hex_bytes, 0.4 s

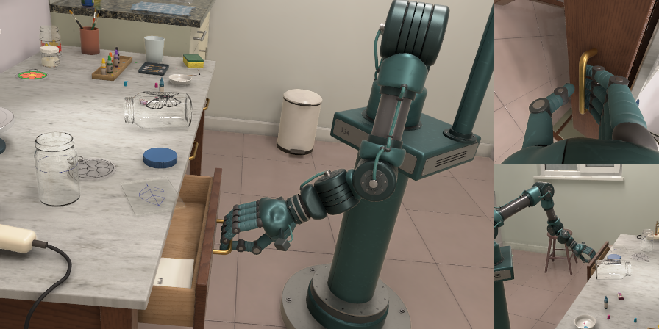R 26 590 796, -82 57 0, -57 -82 1, 8, tips 0 -13 144, 35 13 147, 12 13 147, -12 13 147, -35 13 147. Camera 631, 5 45 89, 99 -10 0

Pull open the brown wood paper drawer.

8035754959DF801801F408008008008008008008008008008008008008007F27F8
